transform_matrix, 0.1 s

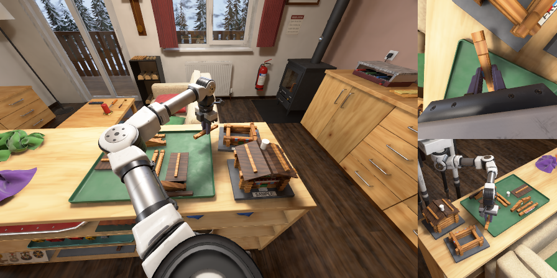R 810 3 87, 0 0 -100, -76 -65 0, 21. Base. Camera 254 -1 528, 74 -1 -67, -2 -100 0
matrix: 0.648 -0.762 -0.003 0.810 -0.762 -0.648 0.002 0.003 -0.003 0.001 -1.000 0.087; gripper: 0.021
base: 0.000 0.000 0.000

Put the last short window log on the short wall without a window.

matrix: 0.847 -0.532 -0.003 0.818 -0.532 -0.847 0.000 -0.038 -0.003 0.001 -1.000 0.100; gripper: 0.012
